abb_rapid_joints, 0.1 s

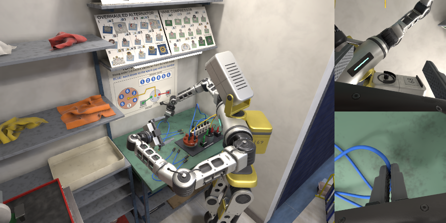R joints 89 80 -119 82 -86 41 13, 431 -532 78, 31 -1 -95, -20 -98 -6, 5. L joints 82 33 -76 77 -16 92 -130, 388 38 413, -69 -71 -13, 41 -53 74, 110. Torso joints 478. Base. Camera 342 911 1043, 4 -86 -52, -100 -5 -1
T_ROB_R: MoveAbsJ [88.7,80.5,-119.3,82.0,-86.3,41.4,12.9], vmax, fine, tool0;
T_ROB_R: g_MoveTo 4.8;
T_ROB_L: MoveAbsJ [82.2,32.8,-75.9,77.4,-15.7,91.8,-130.4], vmax, fine, tool0;
T_ROB_L: g_MoveTo 110.0;
Set_torso [478.2];
Set_base [0.0,0.0,0.0];

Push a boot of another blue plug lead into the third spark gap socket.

T_ROB_R: MoveAbsJ [93.3,88.4,-114.8,85.9,-86.6,47.7,13.4], vmax, fine, tool0;
T_ROB_R: g_MoveTo 0.5;
Set_base [-0.1,0.1,0.0];
